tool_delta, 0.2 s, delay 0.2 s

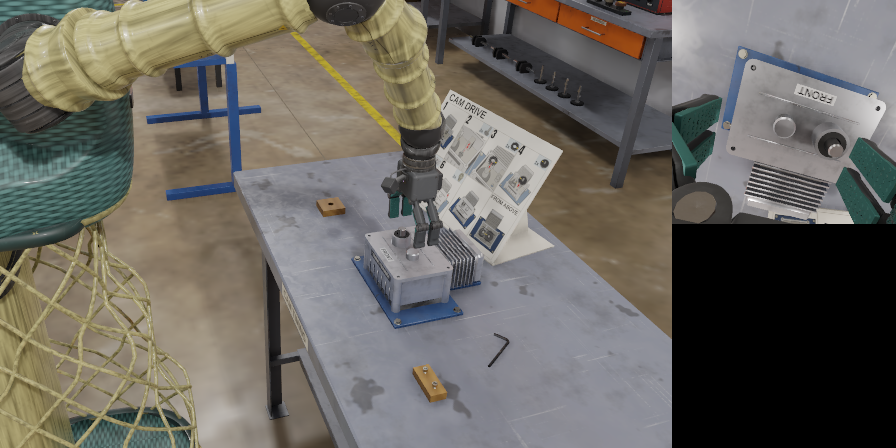R 174 730 1189, 0 100 0, -34 1 94, 112. Base. Camera 1757, 1 52 86, 100 -3 0

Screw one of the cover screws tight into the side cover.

R523397508499501494461 B500500500
